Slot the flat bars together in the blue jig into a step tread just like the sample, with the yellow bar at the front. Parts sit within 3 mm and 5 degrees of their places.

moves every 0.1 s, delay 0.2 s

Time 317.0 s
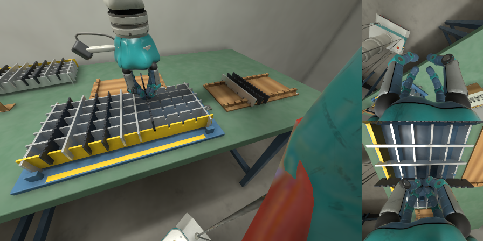C544 R477546317497600506545496589003t500492623i508500622m500508622r492500623e544491345 L379530220500600500410500456027t500521623i520500623m500480623r480500623e384441157 E456544

R503503499
R504502499
R503502499
R499502500
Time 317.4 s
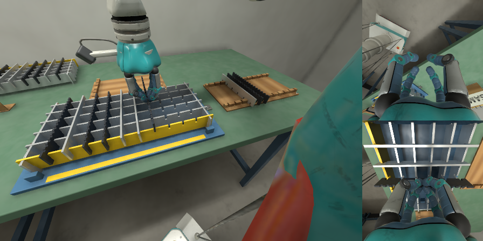C544 R477548317497600504545498589003t500492623i508500622m500508622r492500623e545492345 L379530220500600500410500456027t500521623i520500623m500480623r480500623e384441157 E456544

R497503500
R500502499
R503502498
R503502499i474499480m499474481r527499480
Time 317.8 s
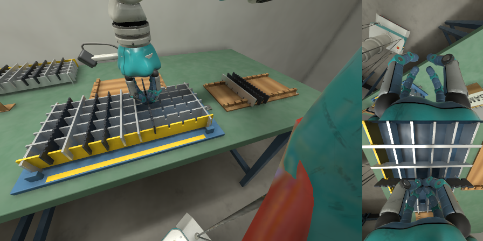C544 R477550317498600504545498589003t500493623i508500622m500508622r492500623e545493345 L379530220500600500410500456027t500521623i520500623m500480623r480500623e384441157 E456544

R500502500
R498503500
R499502499
R503502499499500500500
